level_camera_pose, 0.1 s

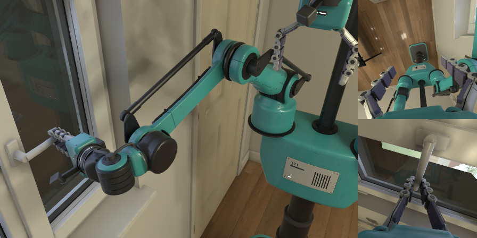R -304 523 669, -69 19 69, -16 -98 11, 16. L 262 330 624, 0 100 0, -88 0 48, 116. Camera 1989, 0 57 82, 100 1 0
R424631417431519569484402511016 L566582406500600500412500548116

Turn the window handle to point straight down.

R423635418426522564495404528001 L566582407500600500412500548116
